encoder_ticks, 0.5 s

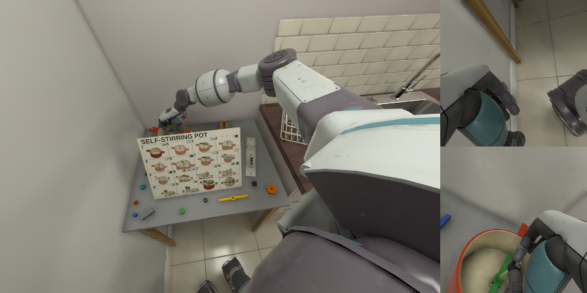R joints 90 40 -110 73 117 -27 -38, 805 -191 881, 4 4 -100, 61 79 6, 5, tips 24 39 133, 27 73 135, 9 56 79. L joints -37 18 -9 114 2 -55 19, 79 221 561, -45 -1 -89, -89 0 45, 30, tips 21 -33 153, 30 -83 154, 6 -83 155. Torso joints 559. Base. Head -36 51. Camera 103 -45 1533, 51 -37 -78, -59 -81 0
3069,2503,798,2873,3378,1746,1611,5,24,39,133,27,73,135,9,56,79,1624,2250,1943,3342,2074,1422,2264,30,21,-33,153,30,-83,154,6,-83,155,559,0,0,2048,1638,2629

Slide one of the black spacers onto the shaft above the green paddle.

3009,2485,829,2826,3399,1759,1552,0,25,45,130,28,66,132,9,56,79,1624,2250,1943,3342,2074,1422,2264,30,21,-33,153,30,-84,155,6,-83,155,558,0,0,2048,1639,2629
